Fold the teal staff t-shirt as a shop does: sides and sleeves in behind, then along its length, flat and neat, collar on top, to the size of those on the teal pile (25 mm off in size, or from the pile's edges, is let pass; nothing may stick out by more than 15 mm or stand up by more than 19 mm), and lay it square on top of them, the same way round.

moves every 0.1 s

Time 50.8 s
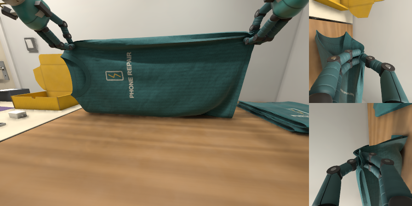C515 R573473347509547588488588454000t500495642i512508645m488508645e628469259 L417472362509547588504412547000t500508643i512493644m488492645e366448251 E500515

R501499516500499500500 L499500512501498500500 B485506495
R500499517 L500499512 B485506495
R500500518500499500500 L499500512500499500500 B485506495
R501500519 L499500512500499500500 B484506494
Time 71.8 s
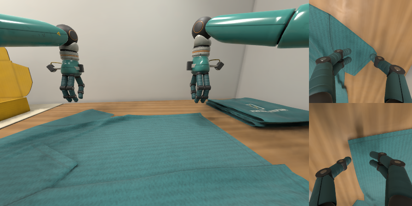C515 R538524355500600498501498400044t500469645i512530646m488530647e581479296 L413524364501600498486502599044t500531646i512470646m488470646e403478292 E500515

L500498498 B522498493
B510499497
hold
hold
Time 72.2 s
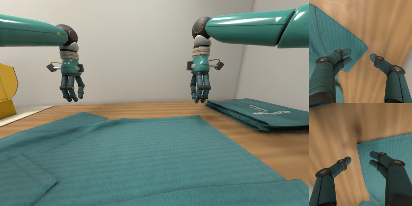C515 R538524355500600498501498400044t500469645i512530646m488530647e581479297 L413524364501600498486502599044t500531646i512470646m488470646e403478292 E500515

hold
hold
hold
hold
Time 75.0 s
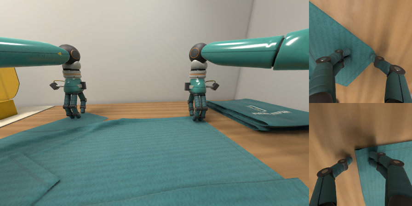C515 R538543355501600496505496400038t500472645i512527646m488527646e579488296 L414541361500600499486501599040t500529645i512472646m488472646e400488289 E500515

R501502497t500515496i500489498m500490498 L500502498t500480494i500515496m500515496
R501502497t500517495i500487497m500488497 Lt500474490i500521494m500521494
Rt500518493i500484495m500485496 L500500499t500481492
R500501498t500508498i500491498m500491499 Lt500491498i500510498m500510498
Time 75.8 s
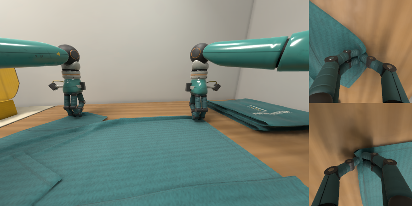C515 R538543353501600496505496400005t500490642i512511644m488513644e581489295 L414541360501600498486502599002t500509641i512490643m488490643e399489288 E500515

Rt500498502 L501500499t500510504i500493503m500492503
R500501498t500500501i500500501m500500501 Lt500507504i500494503m500495503
R500501498t500502500i500499500m500499500 L500501499t500501501i500499501m500499501
R500501497t500505498i500496499m500497499 L500501498t500494498i500504499m500505499
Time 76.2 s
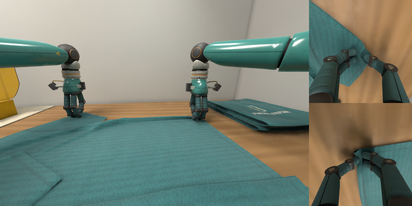C515 R538543352501600496505496400004t500490643i512511644m488511645e582489295 L415541360501600498486502599013t500515645i512485646m488485646e398489288 E500515

Rt500513494i500490496m500490496 Lt500484493i500512495m500512495
R501501498t500521488i500483493m500483493 L500501499t500476488i500519492m500519492
R501500498t500519489i500484493m500484493 L501501499t500478488i500518492m500518492
R501500498
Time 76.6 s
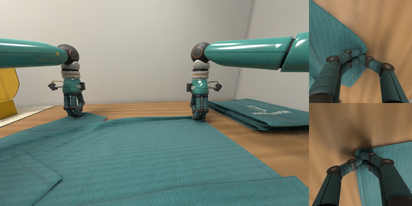C515 R538543351501600496505496400000t500496641i512506643m488506643e583490294 L415541359501600498486502599000t500504641i512493643m488493644e398489287 E500515

Rt500518490i500485493m500486494 L500500499i500515493m500515493
Lt500483490m500516493
hold
Rt500518489i500484492m500485493 Li500516493
Ri500483492 Lt500482490
hold
Lm500516492
Rt500519489 Lt500481489i500517492m500517492
R500500500 L500500500
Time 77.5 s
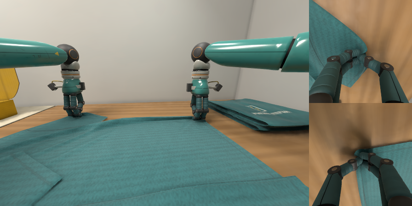C515 R539543351501600496505496400000t500497642i512506644m488506644e583490294 L415541359501600498486502599000t500504642i512493644m488493645e397489287 E500515

R500498499 L500497500
R501494499t500519488m500484492 L499493501
R501490499i500483491 L498490501t500480488m500518491
R501488498 L498488501
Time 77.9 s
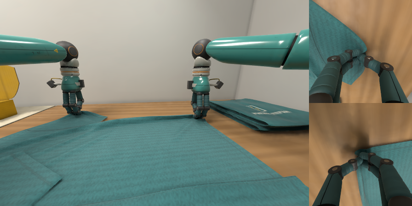C515 R539540350501600496505496400000t500497642i512506644m488506644e584489294 L414538359501600498486502599000t500504642i512493644m488493645e397488288 E500515

R501488498 L498486501
R501488499 L498487502i500518491
R501490499 L498490501
R500493499 L499493501
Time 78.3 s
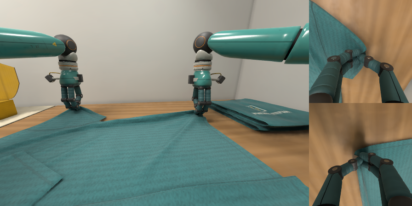C515 R539535350501600496505496400000t500497642i512506644m488506644e585487294 L413533360501600498486502599000t500504642i512493645m488493645e397485288 E500515

R500497499
L500499500
hold
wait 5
R500499499501499500500 L500497498
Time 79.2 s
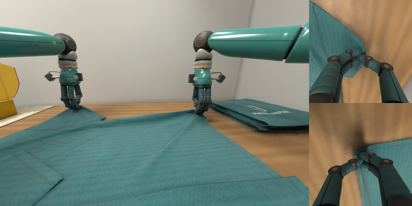C515 R539535350501600496505496400000t500497642i512506644m488506644e585486294 L413532360501600498486502599000t500504642i512493645m488493645e397485288 E500515

R500498498 L500493496501500501500
R501496497503500501500 L500486492503500501500
R501494496504500501500 L500480488504500500500
R501492494506500501500 L500475485505500500500
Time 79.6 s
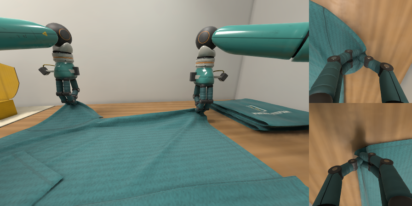C515 R539533348500600501506501400000t500497642i512506644m488506644e588487293 L413525356500600503486497599000t500504642i512493645m488493645e392484285 E500515

R501492493506501501500 L500474482505500501500e477487485
R502493493506500501500 L501473480505500501500e475480483
R501492492507500501500 L501474478505500500500e476480482
R502493490506500501500 L501477476505500500500
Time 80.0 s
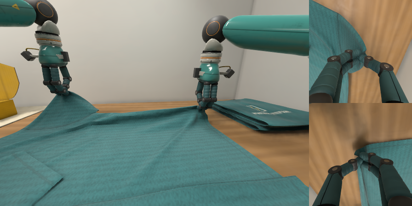C515 R540529345498599511505511401000t500497642i512506644m488506644e594487290 L414514347498599512486488598000t500504642i512493645m488493645e382477278 E500515

R502493489506500501500 L502479474505500500500
R502494487506500500500 L503483471505500501500
R502495486505500500500 L503485469505500501500
R502495486505500501500 L503487468505500500500
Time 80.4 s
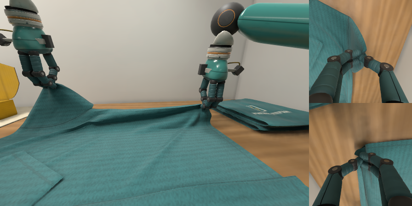C515 R541526340497598520505520402000t500497641i512506644m488506644e600487286 L415506334497598520486479597000t500504642i512493645m488493645e373473268 E500515

R502495485505500501500 L504489466505500500500
R502496483504500501500 L504491465504500500500
R503497484504500501500 L505493465504500500500
R503497486504500501500 L504495468504500501500
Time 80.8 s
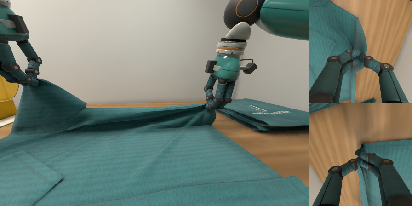C515 R542525333496596527505527404000t500497641i512506644m488506644e606487282 L417502319496596528486472595000t500504642i512493645m488493645e366467257 E500515

R502497487504500500500 L504496472503500501500
R501499491 L503497480502500500500
R500499495501500500500 L501498488
R500500498 L500499495
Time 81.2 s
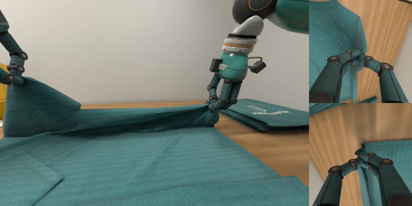C515 R542524330496595530505531405000t500498641i512506644m488506644e609487279 L418501312495595531486469594000t500504642i512493645m488493645e363463249 E500515

R501500499
hold
R500500500
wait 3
R499500501
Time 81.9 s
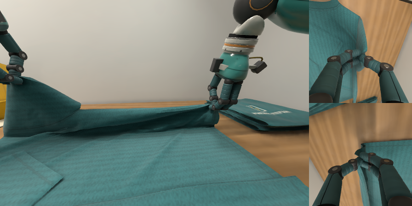C515 R542524329496595530505530405000t500498641i512506644m488506644e609487279 L418501311495595530486469594000t500504642i512493645m488493645e363462249 E500515

hold
hold
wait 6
R499500501 L498500500 B499499499
R497500502 L497500500 B498498499
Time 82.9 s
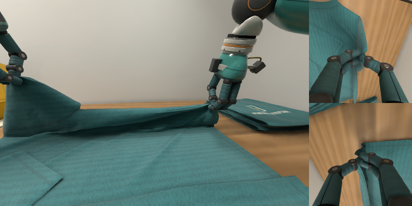C515 R542524330496595530505530405000t500498641i512506644m488506644e609487280 L417501311496595530486469594000t500504642i512493645m488493645e362462249 E500515

R495500502501499500500 L496499500 B498497498
R494500502 L494499501 B498496498
R492500504 L492500502500499500500 B497495497
R491500505 L491500501 B497494496
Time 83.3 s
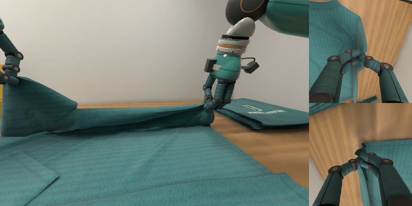C515 R538524331496595531506531405000t500498641i512506644m488506644e606487282 L414501312495595530485470594000t500504642i512493645m488493645e362461247 E500515

R490499505500499500500 L490500501501499500500 B496494496
R488500506 L489500502 B495493495
R486500506500499500500 L488500502500499500500 B495492495
R486500506 L487499501 B495490494
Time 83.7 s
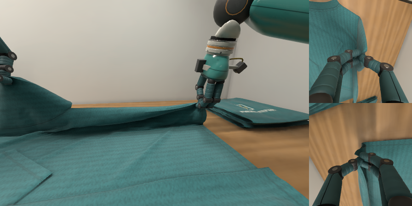C515 R533524334495595531507531405000t500498641i512506644m488506644e601488285 L409501313495595531484469594000t500504642i512493645m488493645e360458242 E500515

R485500508500499500500 L486500502500498500500 B494490494
R484499508500498501500 L484500502 B494489493
R482499508 L482500501500499500500 B493489493
R481500509500498500500 L482500502500498500500 B493488492
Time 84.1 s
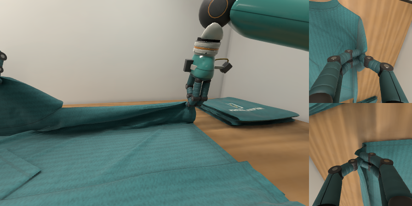C515 R525524338494595530509531405000t500498641i512506644m488506644e594488290 L402501314494595530482469593000t500504642i512493645m488493645e360452237 E500515

R480501508 L482500502 B492488492
R479500509501498500500 L481500502500498500500 B492487492
R478499509 L480499501 B492487492
R478499509500498500500 L480499501500498500500 B492486491
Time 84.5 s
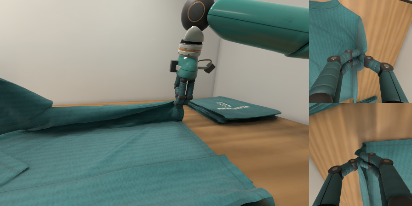C515 R516524341494595531512531406000t500498641i512506644m488506644e585488294 L394501314493595530480469593000t500504642i512493645m488493645e361444231 E500515

R478500510 L479500502 B492486491
R477500510500498501500 L478501502500498500500 B492486491
R476500509 L478500501500498500500 B491486491
R476500509501498500500 L478500501500498500500 B491485491
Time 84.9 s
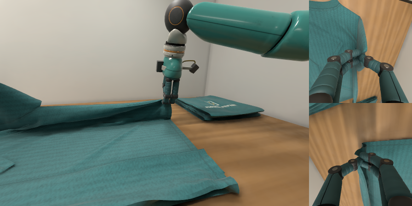C515 R506524346492595530514531406000t500498641i512506644m488506644e576487297 L384501315493595530477469592000t500504642i512493645m488493645e363438227 E500515

R476500509 L478499501500498500500 B491485491
R477500509500498500500 L479499501 B491485491
R476500509500498500500 L479500501500498500500 B491486491
R476499508500498500500 L478500501 B492486491
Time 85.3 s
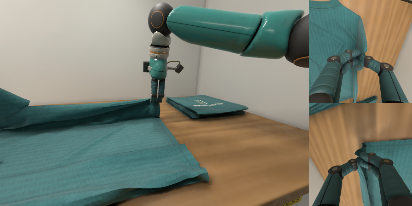C515 R495524349492595530517531406000t500498641i512506644m488506644e565485300 L375501316492595530474469592000t500504642i512493645m488493645e364435225 E500515

R477499507500498500500 L478500500500498500500 B492486491
R477500508 L479500501500498501500 B492486491
R478500508500499501500 L481500500500498501500 B492487491
R478499507501498500500 L481500500500498500500 B492487492
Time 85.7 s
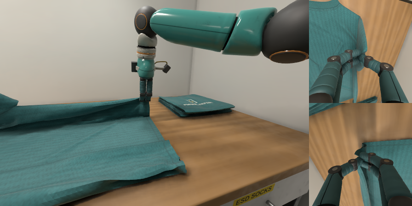C515 R485524353491595529519531407000t500498641i512506644m488506644e555483301 L366501316491595529472469591000t500504642i512493645m488493645e365434225 E500515

R479500506501498500500 L481500500 B492488492
R480500506500498500500 L482500500500499500500 B493488493
R482500506 L483499500500498500500 B493488493
R482500506500499500500 L484500500 B494489493
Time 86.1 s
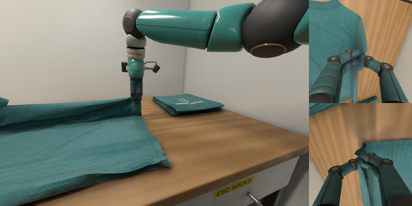C515 R477524355491595529521531407000t500498641i512506644m488506644e545481301 L358501316490595529470469590000t500504642i512493645m488493645e365434224 E500515

R483500505500499501500 L485500499500499500500 B494490493
R484500504 L486500500 B494491494
R486499504501499500500 L487500500500499501500 B495492495
R488499503501498500500 L489500499500498501500 B496493495
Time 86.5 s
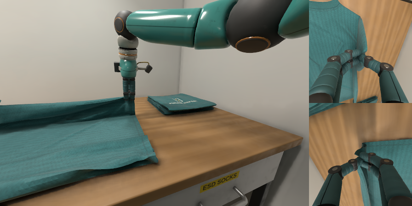C515 R470524357490595530523531408000t500498641i512506644m488506644e538479300 L352501315489595529469469590000t500504642i512493645m488493645e365435225 E500515

R489500504 L490501500 B496493496
R490501503 L491500500 B496494497
R492500502 L493500499 B497495497
R493499501500499500500 L494500500 B498496497
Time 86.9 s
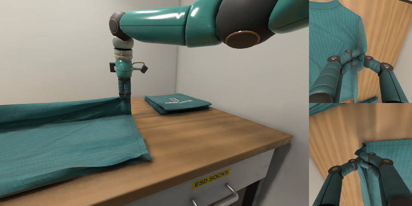C515 R466524358489595529524531408000t500498641i512506644m488506644e533478298 L348501315489595529468469590000t500504642i512493645m488493645e365435225 E500515

R495500502 L496500501500499500500 B498497498
R497500502 L498500500
R498500500
L499500500
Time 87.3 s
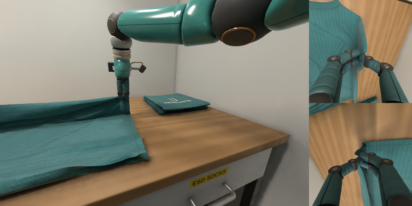C515 R465524359489595529525531408000t500498641i512506644m488506644e531477298 L347501315489595529467469589000t500504642i512493645m488493645e365435225 E500515

hold
hold
hold
hold
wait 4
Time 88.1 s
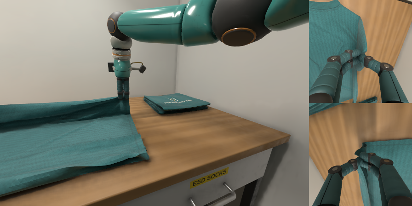C515 R465524359489595529525531408000t500498641i512506644m488506644e531477298 L347501315489595529467469589000t500504642i512493645m488493645e365435225 E500515

R500500499501500500500 L501501497501500500500
R501501498 L502502494
R502502496502500501500 L503504489502500501500
R502502495504500502500 L505506485504500502500
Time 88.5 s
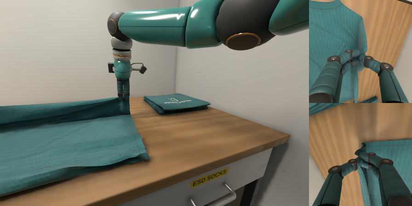C515 R465525357488594532524534409000t500498641i512506644m488506644e534478298 L348503312488594531468466588000t500504642i512493645m488493645e367432222 E500515

R503503493505500502500 L507508480505500502500
R504504492505500502500 L508510477506500501500
R504504492506500502500 L508512476506500501500
R503505491506500502500 L508513476506500502500
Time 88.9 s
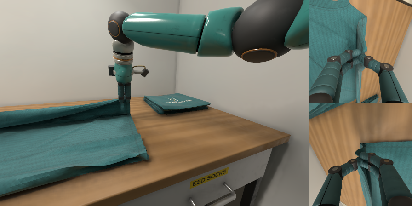C515 R467526354485590540523542412000t500498641i512506644m488506644e541483299 L352507302485591540469458585000t500504642i512493645m488493645e373422214 E500515

R504506492506500502500 L508514477506500502500
R504506492506500502500 L508516478506500502500
R503507493506500502500 L507517479506500502500
R502507494505500502500 L506518481505500502500e511488502
